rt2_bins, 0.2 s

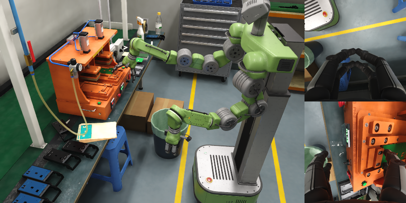R 773 -204 122, 39 -4 -92, 91 -11 39, 126, tips 18 -75 146, 18 77 145, -18 80 144, -18 -74 147. L 431 343 -8, 0 0 -100, 34 94 0, 0, tips 18 7 146, 18 -6 146, -18 -7 146, -18 6 146. Base. Camera 485 1310 1010, 5 -81 -58, -100 -7 2

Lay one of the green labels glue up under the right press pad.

0 126 128 134 128 128 128 0 128 128 128 128 127 128 128 126 129 128 128 128 128 128 128 128 128 128 255 128 128 128 128 128 128 128 128 128 128 128 128 128 128 128
